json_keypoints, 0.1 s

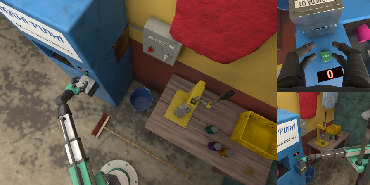R 299 843 1028, 60 50 -62, -49 84 21, 44, tips 19 -30 147, 18 30 147, -18 31 147, -18 -30 147. Camera 459 247 2230, 13 25 -96, 86 -51 -1
{"arm": {"points": [226.3, 782.2, 1102.5, 314.4, 815.8, 1021.7, 282.7, 869.8, 1034.9], "thumb": [18.7, -30.0, 147.0], "index": [18.4, 30.0, 147.2], "middle": [-18.4, 30.9, 147.0], "ring": [-18.4, -30.2, 147.0]}}

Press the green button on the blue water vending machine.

{"arm": {"points": [190.6, 750.9, 1102.4, 282.8, 777.7, 1020.0, 243.0, 845.4, 1036.6], "thumb": [18.7, -38.5, 146.6], "index": [18.4, 37.9, 146.7], "middle": [-18.4, 38.2, 146.5], "ring": [-18.4, -38.5, 146.4]}}
